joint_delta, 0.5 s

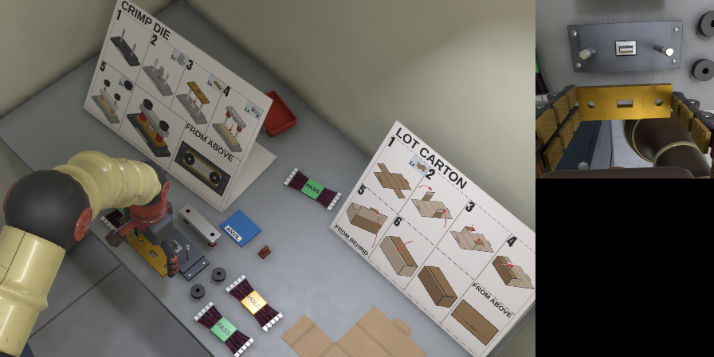R joints 5 15 48 84 0 32 25, 567 -45 843, 0 0 -100, -49 -87 0, 103. Torso joints 240. Base. Camera -167 -394 2489, 51 9 -86, 27 -96 6

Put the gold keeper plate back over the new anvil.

R523525453449500575478488 B500500500
